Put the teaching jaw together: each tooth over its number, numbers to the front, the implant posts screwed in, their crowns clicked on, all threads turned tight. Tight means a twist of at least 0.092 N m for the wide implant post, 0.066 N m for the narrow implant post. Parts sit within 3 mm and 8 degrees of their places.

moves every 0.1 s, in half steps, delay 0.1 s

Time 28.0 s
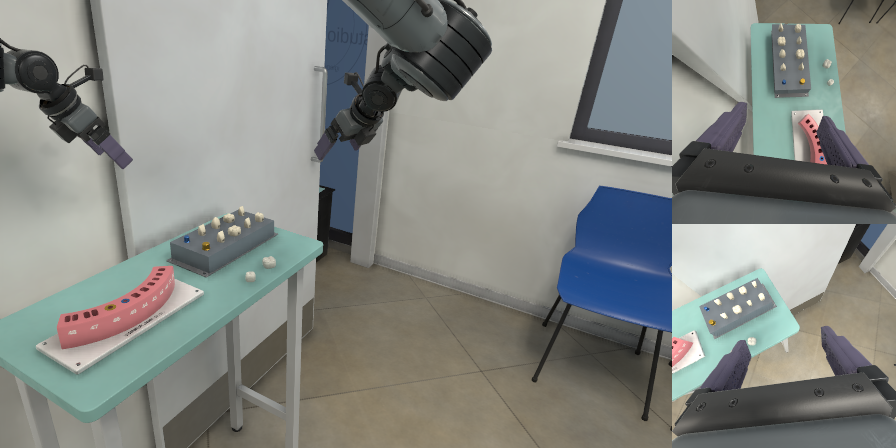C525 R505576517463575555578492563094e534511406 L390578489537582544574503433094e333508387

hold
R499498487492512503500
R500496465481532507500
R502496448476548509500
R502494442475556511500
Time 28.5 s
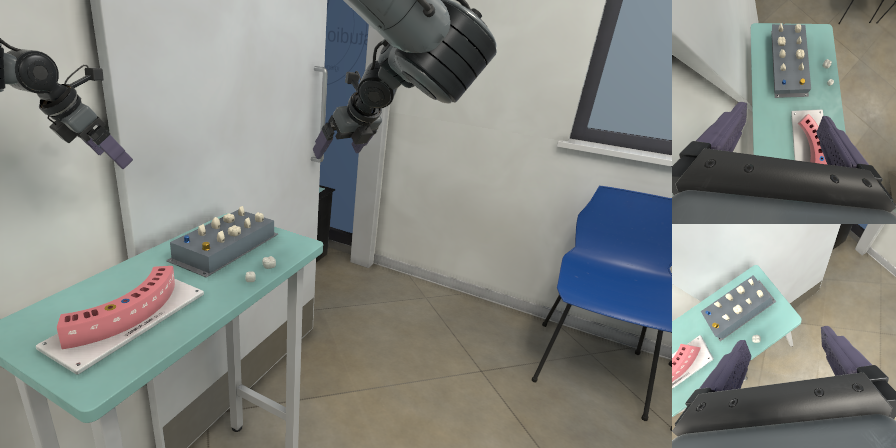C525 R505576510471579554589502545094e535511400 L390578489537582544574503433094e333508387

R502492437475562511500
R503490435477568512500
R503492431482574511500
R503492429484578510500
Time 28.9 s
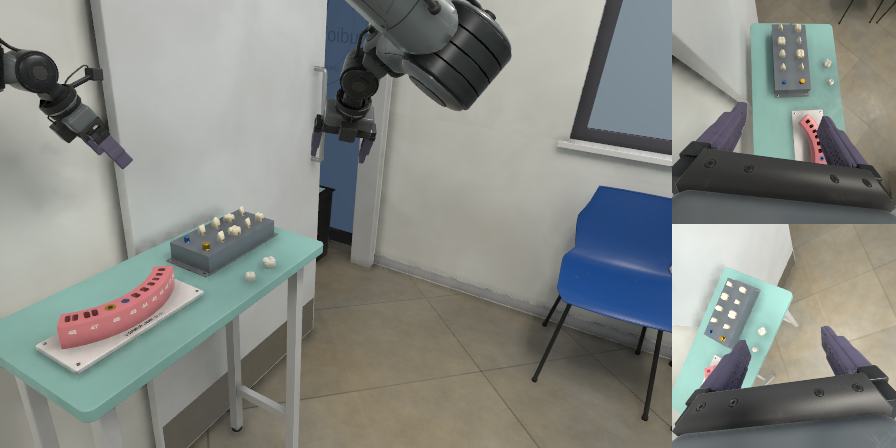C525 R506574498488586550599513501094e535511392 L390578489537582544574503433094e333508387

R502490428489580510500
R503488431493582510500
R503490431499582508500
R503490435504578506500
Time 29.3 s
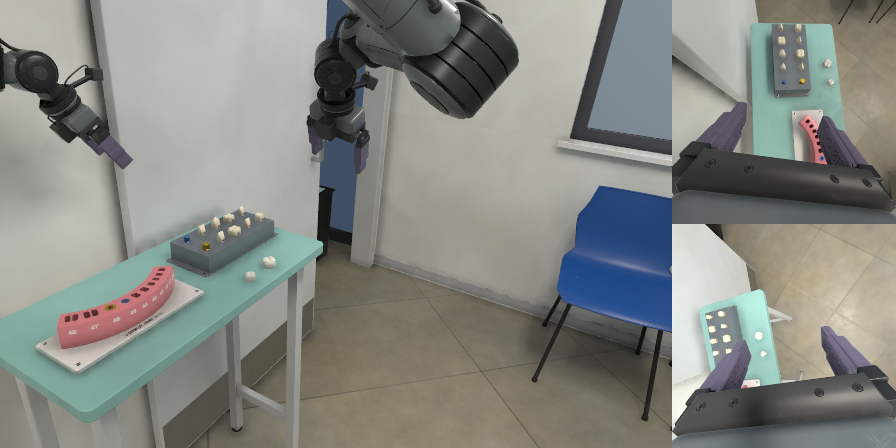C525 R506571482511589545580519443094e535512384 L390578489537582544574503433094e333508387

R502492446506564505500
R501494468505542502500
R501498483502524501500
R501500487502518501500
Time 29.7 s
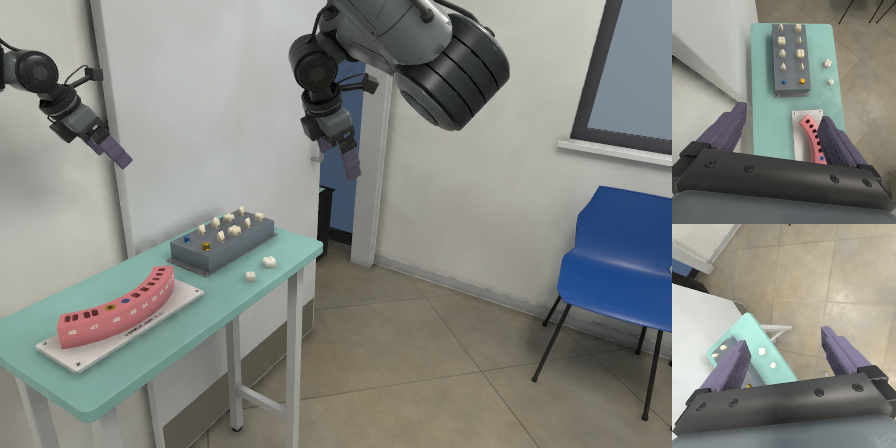C525 R506569472527587541548525416094e532515383 L390578489537582544574503433094e333508387

R502500486502518501500e503502512
R498500486504518502500e522474530
R499498488504518502500e544442548
R499498487504516502500e550420564
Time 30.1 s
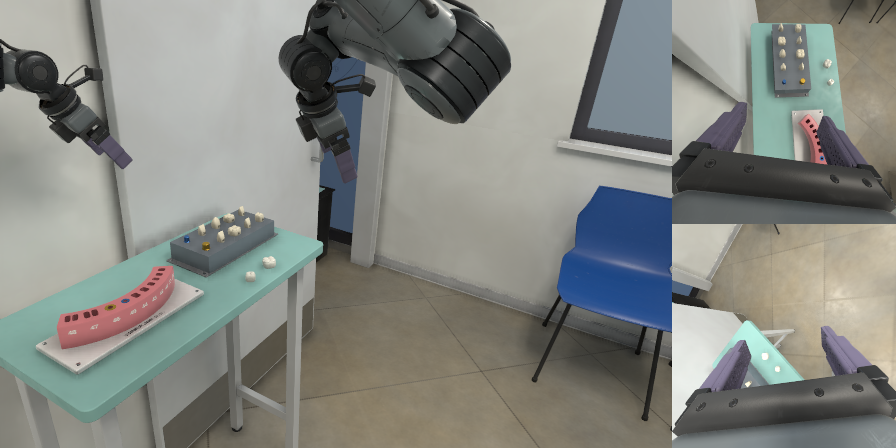C525 R506569469531586540538527412094e533513386 L390578489537582544574503433094e333508387

R501498483502518501500e548418574
R502498481504520502500e535414582
R499498482504520502500e524414592
R500498480504520502500e510414599
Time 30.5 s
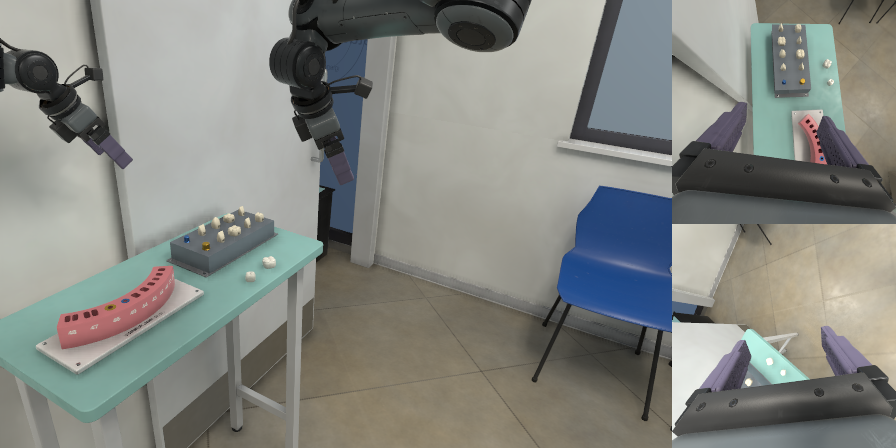C525 R506568466536585538525531408094e543496401 L390578489537582544574503433094e333508387

R502498481504520502500e498412602
R502498481504520502500e480418607
R503498484504518500500e472436595
R504498491501512498500e482468555
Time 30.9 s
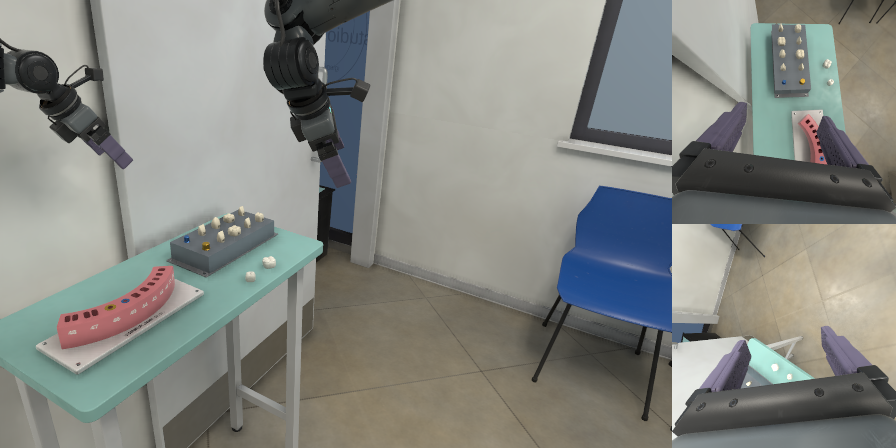C525 R507568462540584536511535407094e544477423 L390578489537582545574503433094e333508386

Re494492519
R498502499
hold
hold
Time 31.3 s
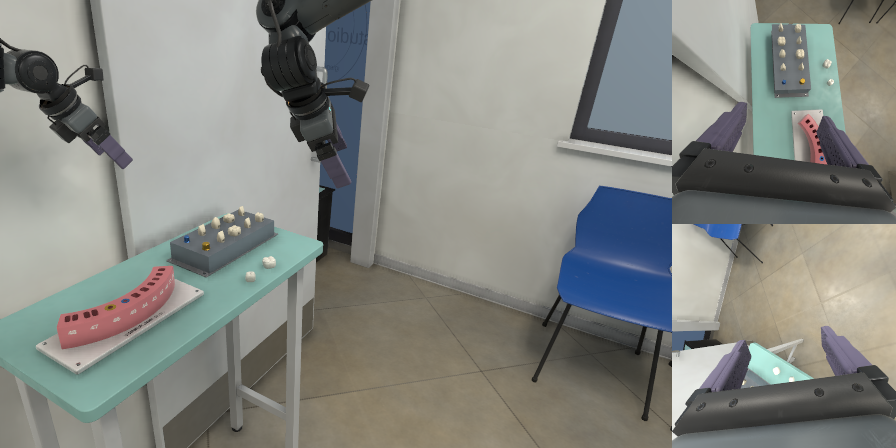C525 R507567461542584535508535407094e541473430 L390578489537582544574503433094e333508387

hold
B502497503
B505494507
B509490511
B512486515
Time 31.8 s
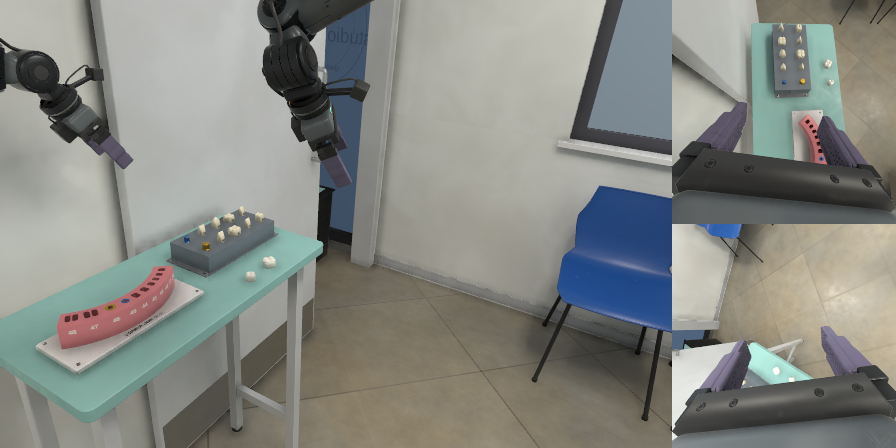C525 R508567462542584535509535407094e542473431 L391578489536582545575503434094e334508386

B515482520
B518478524
B520474527
B523471531
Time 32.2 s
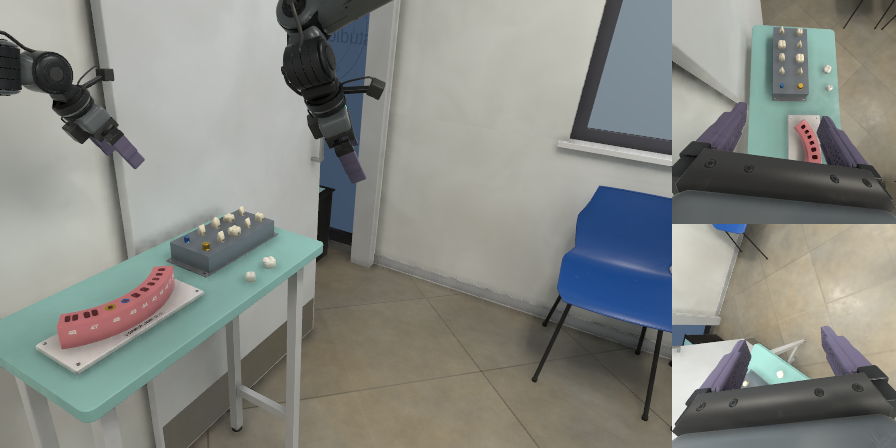C525 R516567471539584538515535407094e554473445 L397578490533582547579503439094e350508383

B527469535
B530466538
B532462541
B534460544
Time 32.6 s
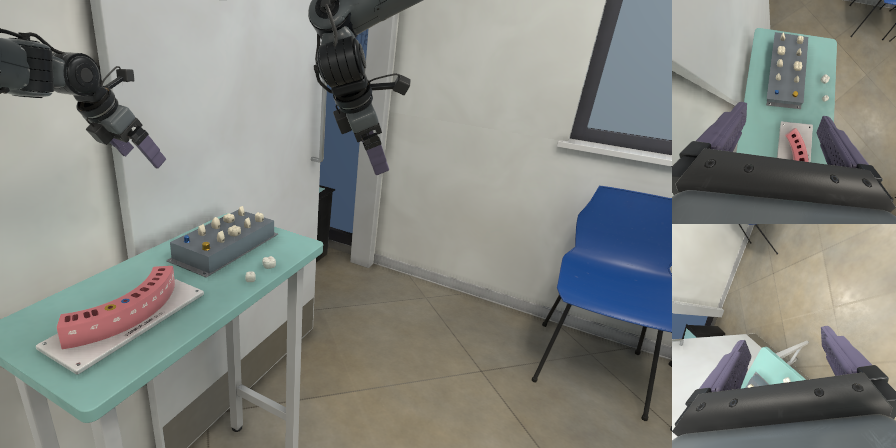C525 R526567484536584541524535409094e564473459 L406578492528582550585503447094e367508381

B537458547
B539455550
B541453553
B543451555
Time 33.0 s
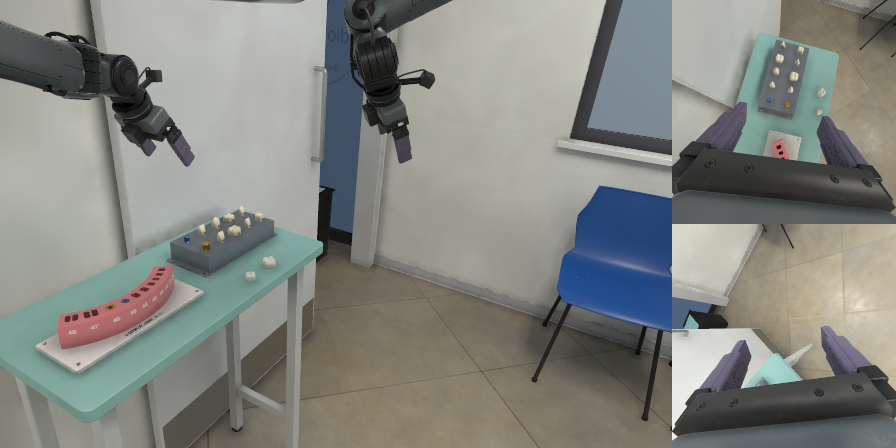C525 R540567509528584547538535414094e584473495 L421578496520582554592503461094e404508381

B544450556
B545448558
B547447559
B548446560
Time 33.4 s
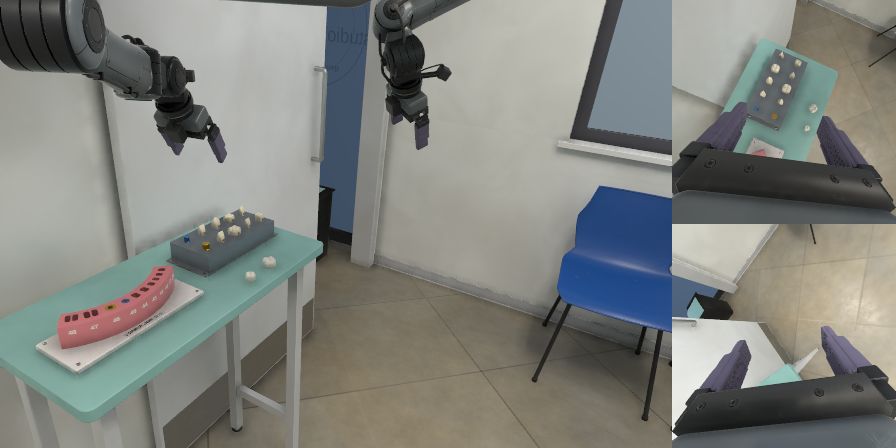C525 R549568533521584550551535421094e594473522 L433578503511582556597503476094e431508385

B548446561
B548445562
B549445562
B549445562
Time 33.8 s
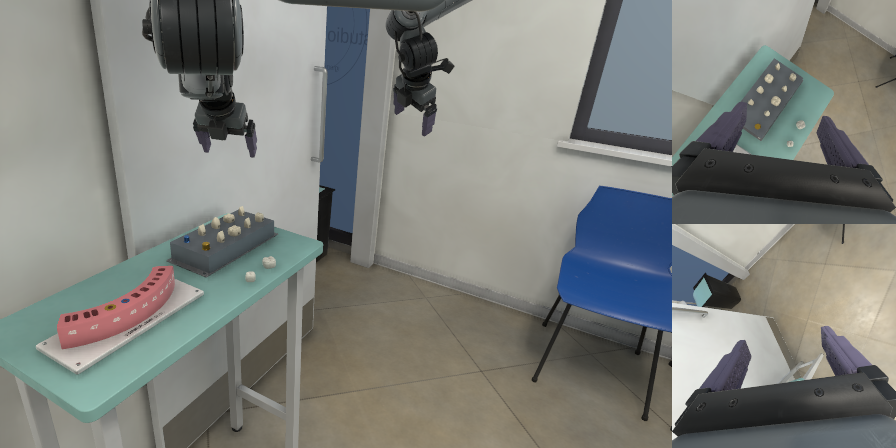C525 R555568565511584553565535432094e601473562 L447578513501582558600503494094e467508398

B549446561
B548446560
B547447559
B545448558
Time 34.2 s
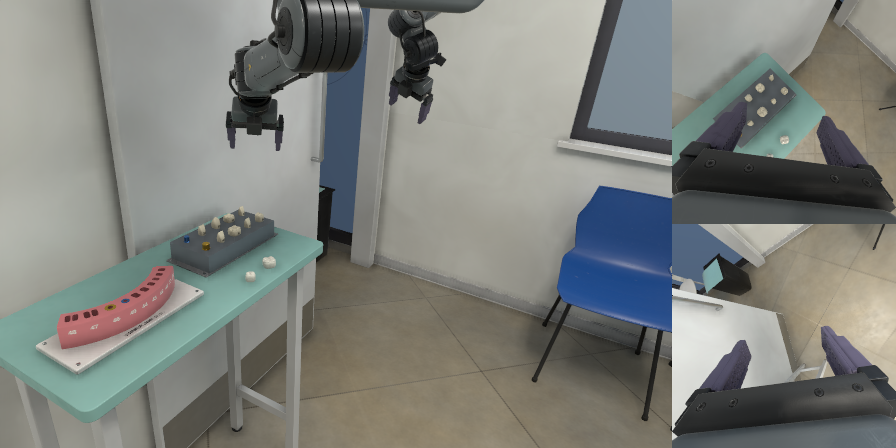C525 R555567602500584555578535447094e600473614 L460578529488582556599503516094e507508422

B544450557
B543451555
B542453553
B539455551
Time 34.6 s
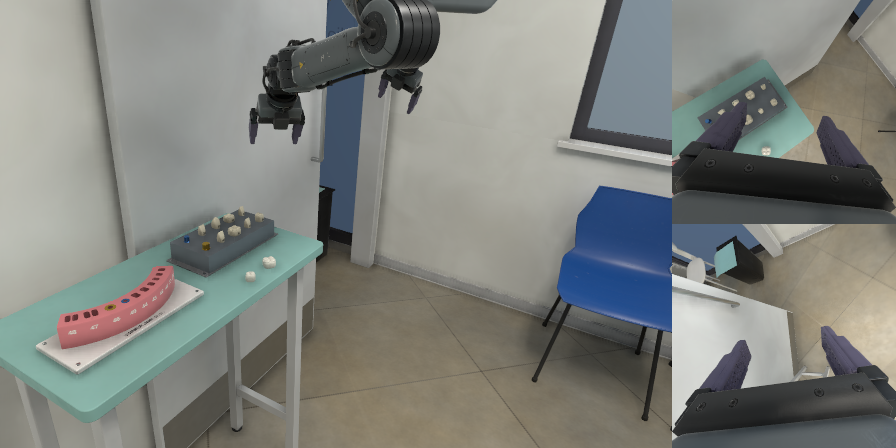C525 R550567628491584554585535460094e593473642 L467578541480582554595503531094e527508440

B537457548
B535459545
B532462542
B530465538
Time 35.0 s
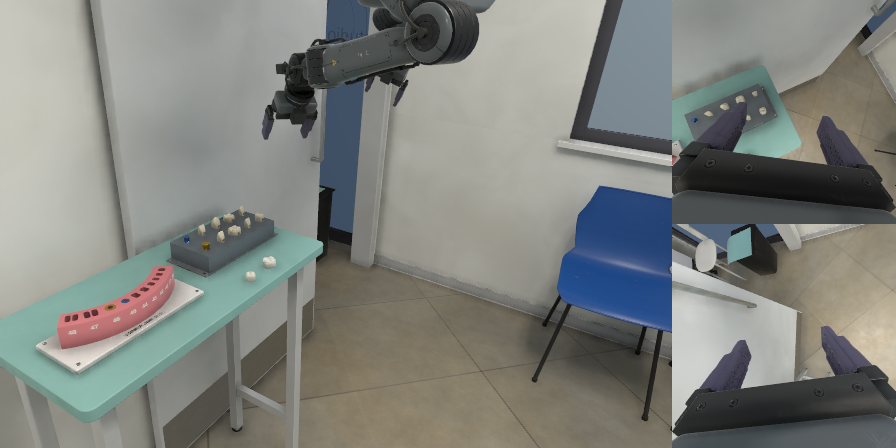C525 R541567652483584552590535473094e582473672 L472578554472582550590503544094e546508463

B527468535
B524471532
B521475528
B518478524
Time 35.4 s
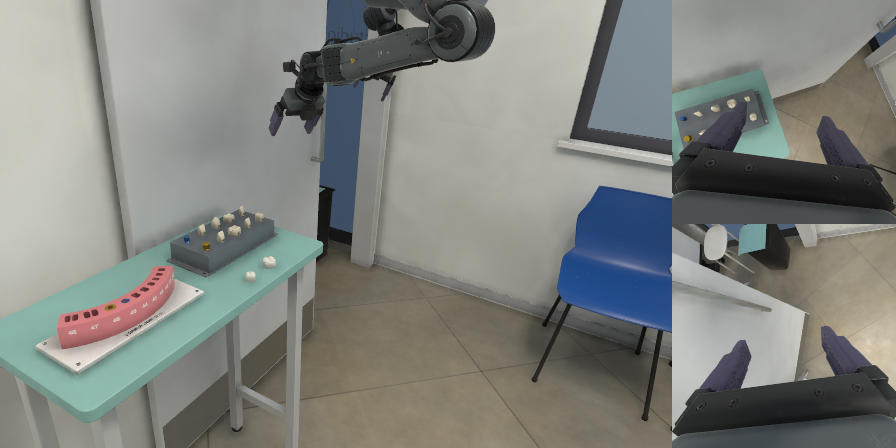C525 R532567669478584550592535483094e571473694 L475578564467582547584503554094e559508481

B515481520
B512485516
B509489512
B506493508
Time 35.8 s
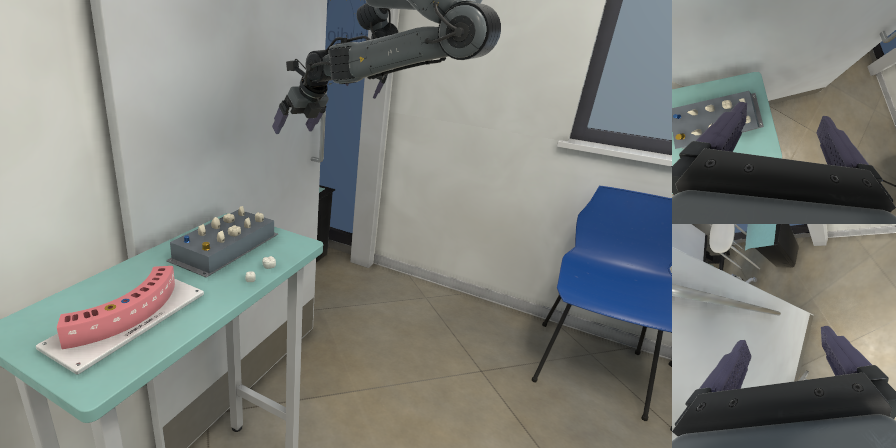C525 R526567679474584548593535489094e562473707 L476578570463582545580503560094e565508494

hold
hold
hold
hold
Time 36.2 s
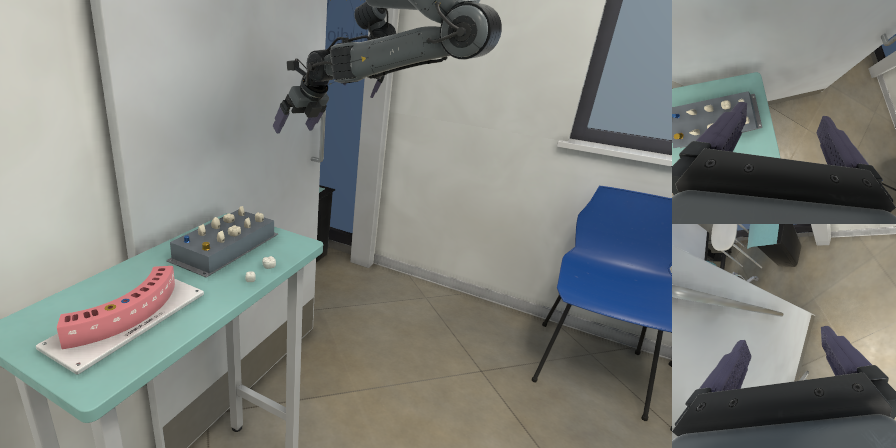C525 R525567680474584548593535490094e562473708 L476578571463582544580503560094e566508495

hold
L489504491484524510460
L475508482466548522460
L467510476459558528460
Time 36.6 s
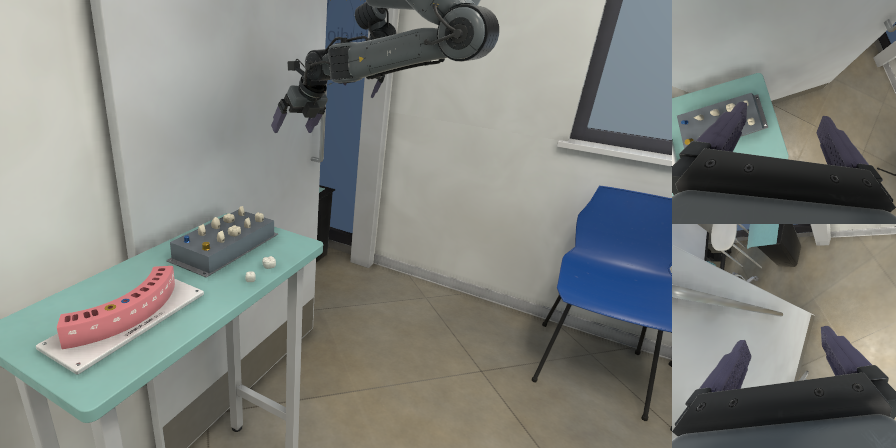C525 R525567680474584548593535490094e562473708 L474579569464583542586513549094e564509494

L468512474457562527500
L466512474454568525460
L464512473451572522462e421528456
L462514472449576521500e404524446
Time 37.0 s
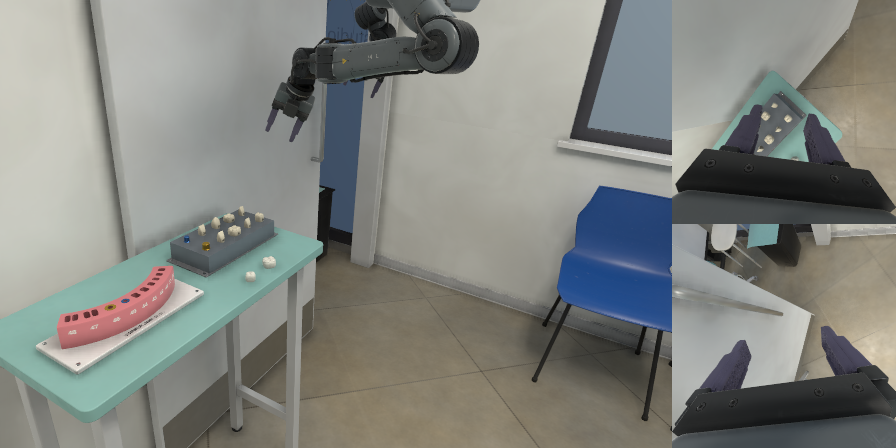C525 R525567681474584548593535490094e562473708 L466582563465589529591540486052e549516486

L459514468449580521500e392516442
L459514468449582516500e387512449
L459512468446584513500
L457512469446586508500
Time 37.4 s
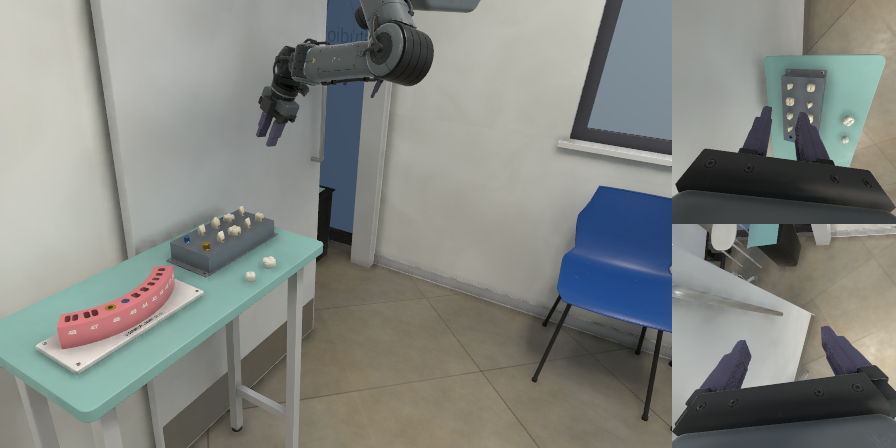C525 R525567680474584548593535490094e562473708 L456584556466593514555531422033e524519474

L459514468447588507500
L461516469446590502500
L455512464446590498500
L461514469447588491500
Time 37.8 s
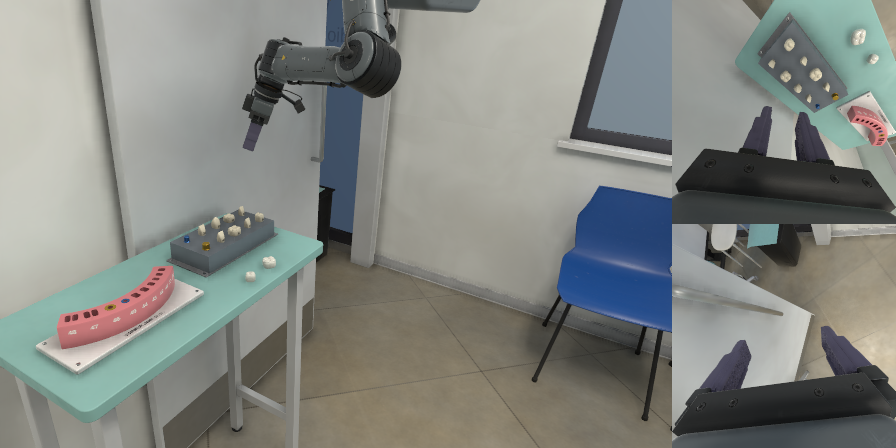C525 R525567680474584548593535490094e562473708 L447587550467594499498498400033e517524478

L463516470448586490500
L458514468447586487500
L458512468448584483500
L462512472451580478500
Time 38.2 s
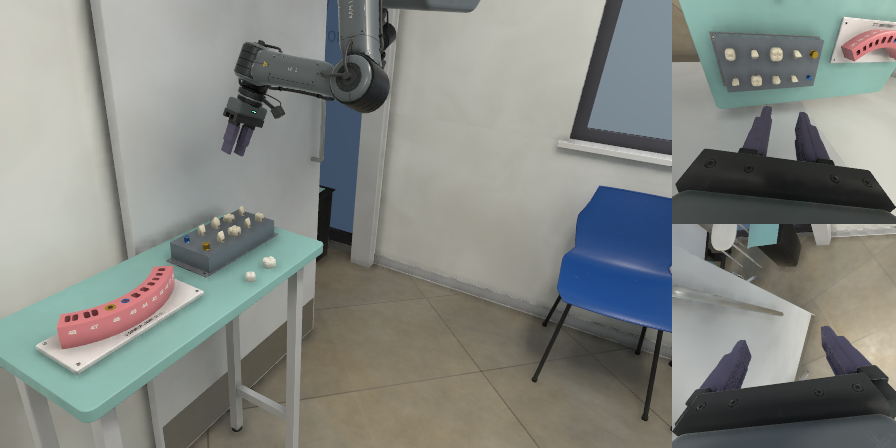C525 R525567680474584548593535490094e561473708 L437590542469593481431464438033e513537496

L463512470452578476500e471520540
L464510473455576473500e465508515
L465510471458572472500e461504509
L467510476460566471500e462502507
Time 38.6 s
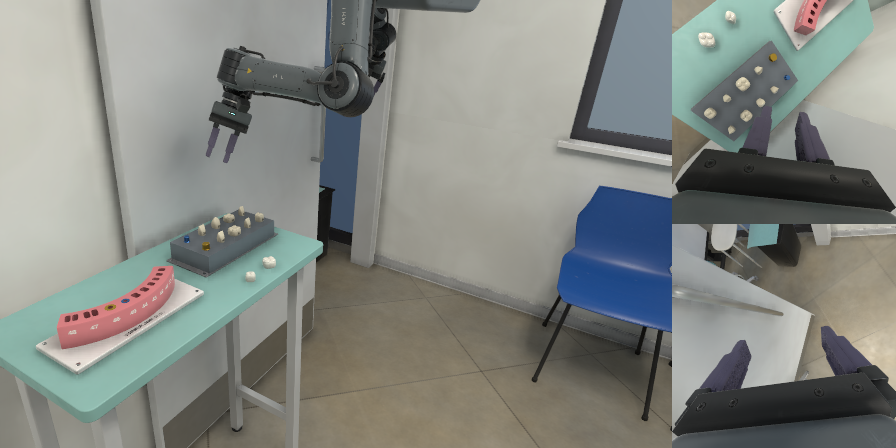C525 R525567680474584548593535490094e561473708 L430592536471590468406467492033e508539501

L467508476462562472500e461500504
L469506475465558471500e463498503
L474506480468550473500e467496500
L485504489481530483500e479498497
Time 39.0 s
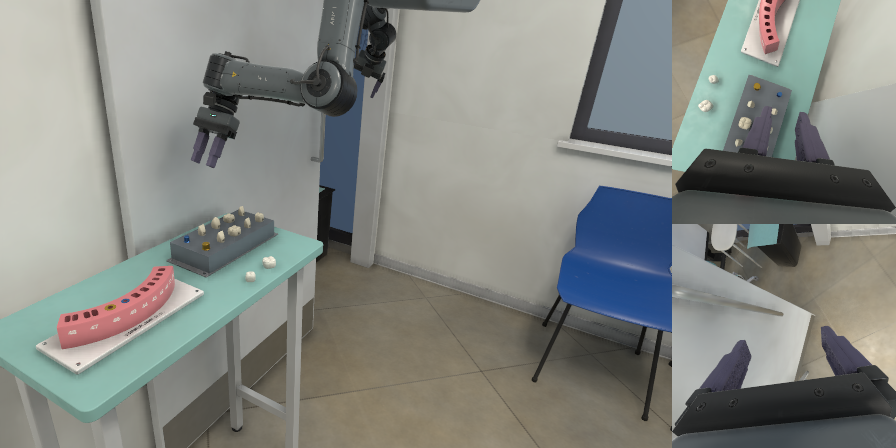C525 R525567680474584548593535490094e561473708 L423594531473586456409493542033e500540502

L495502496
hold
L500500500500500500500
hold
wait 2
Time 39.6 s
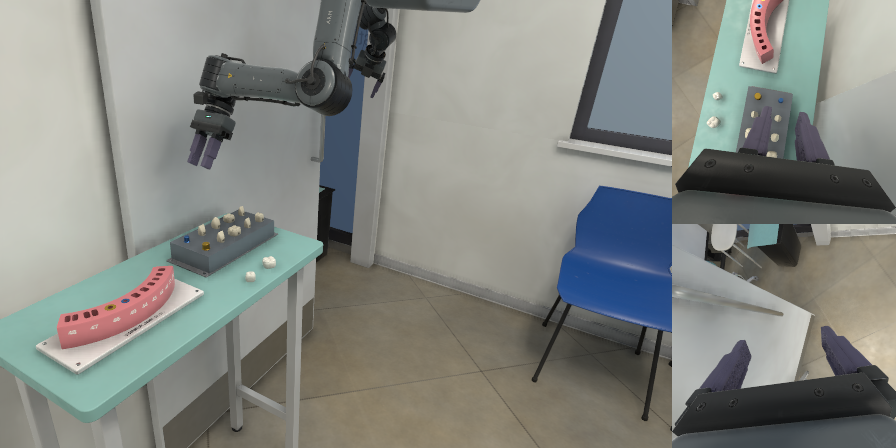C525 R525567680474584548593535490094e561473708 L422594530473584454413500550033e497539502

R500508500e500508500 L500508500e500508500
R500524500e500524500 L500524500e500524500
R500540500e500538500 L500538500e500538500
R500550500e502546501 L500548500e495540496
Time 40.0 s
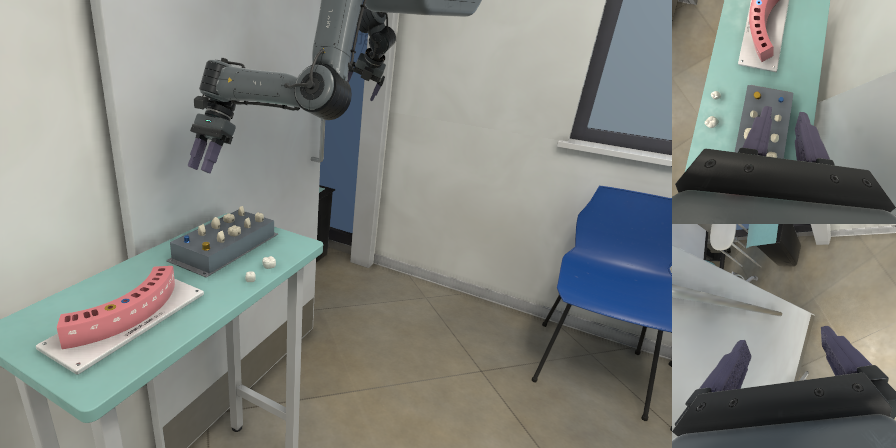C525 R525571680474584548593535490094e562476708 L422598530473585454413500550033e497542502

R500550500e503548499 L500550500e493538492
R500544500e502544501 L500546500e495538496
R500540500e502540501 L502542501e500540500
R500540500e500540500 L500540500e502540501
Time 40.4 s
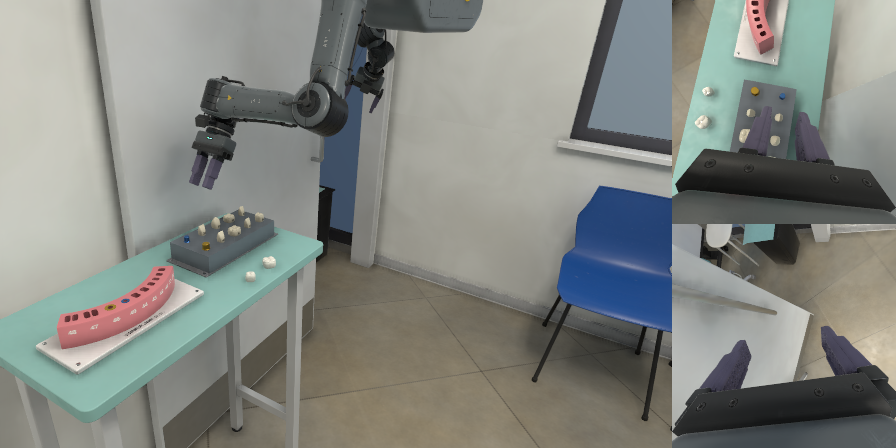C525 R525582680474584548593535490094e562486708 L422609530473584454413500550033e495550501

R500540500e500542500 L500540500e502542501
R500534500e500536500 L500534500e508546506
R500520500e497524501 L500520500e512538512
hold
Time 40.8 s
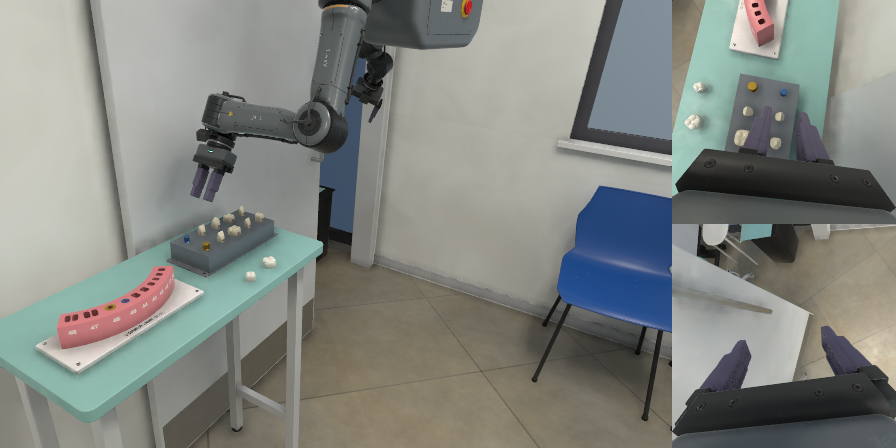C525 R525590680474584548593535490094e562496708 L422617530473585454413500550033e497562502

hold
R500500500
hold
hold
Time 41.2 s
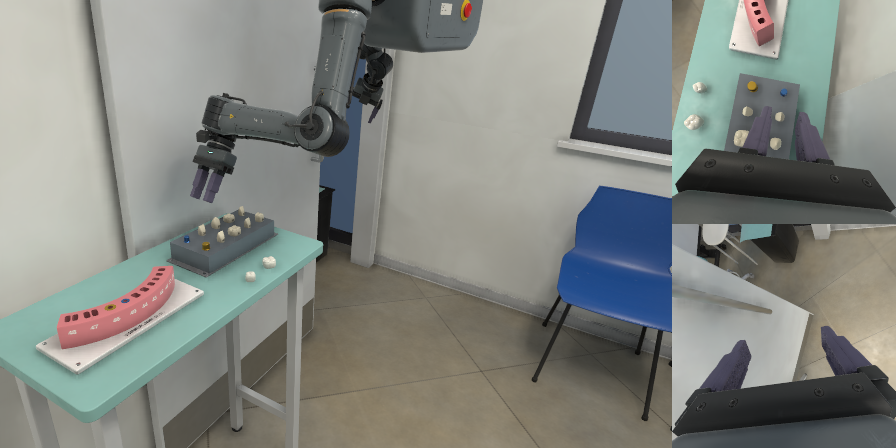C525 R525590680474584548593535490094e562495708 L422617530473584454413500550033e497562502

L493536490
L489572482
L489580480500500500500
L496574489
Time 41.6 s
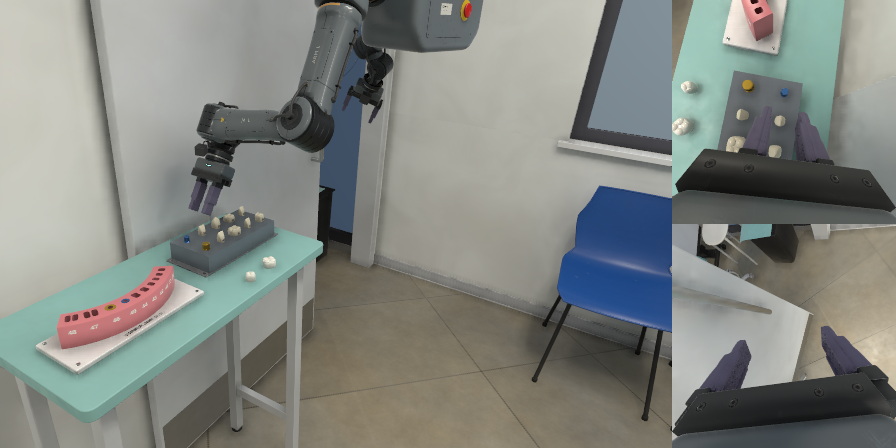C525 R525590680474584548593535490094e562495708 L420629527473584453413500550033e483554493

L502558496
L501538498
L500518500
L500506500
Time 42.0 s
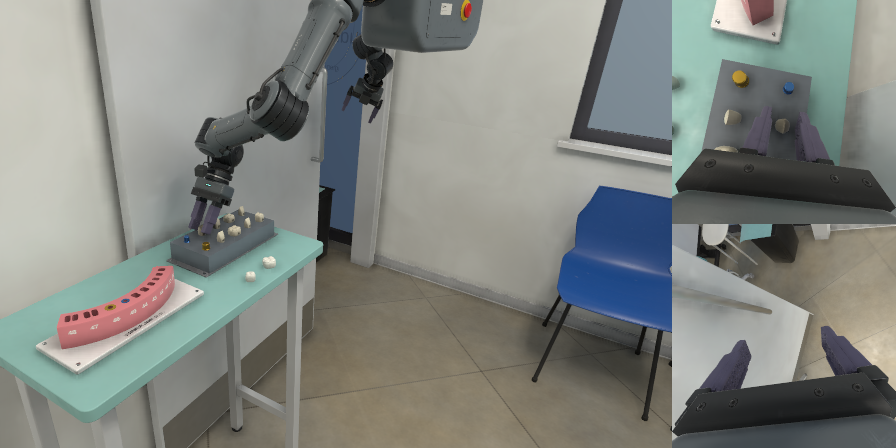C525 R525590681474584548593535490094e562495708 L420638527473584454413500550033e475550491

hold
hold
L500498500500500500467
hold
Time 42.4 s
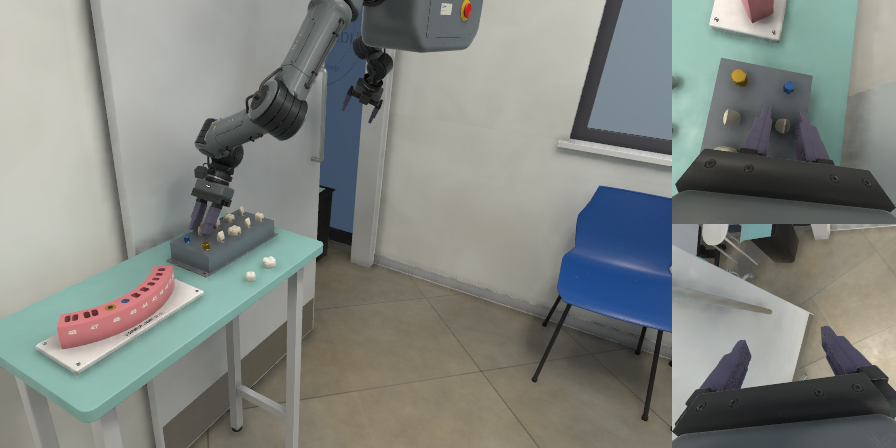C525 R525590681474584548593535490094e562496708 L420638527473585454413500550033e475550491

hold
hold
hold
hold
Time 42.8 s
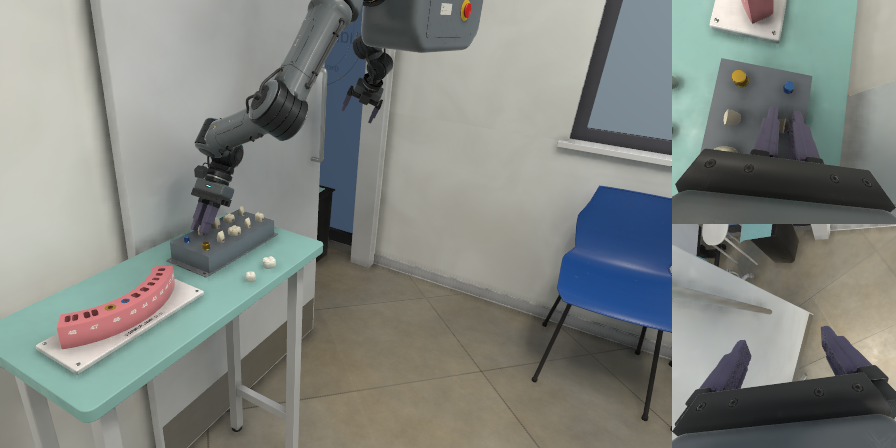C525 R525590680474584548593535490094e562496708 L420638527473585454413500550018e475550491

L500498500
L500484500
L502466501
L501442503503496499500
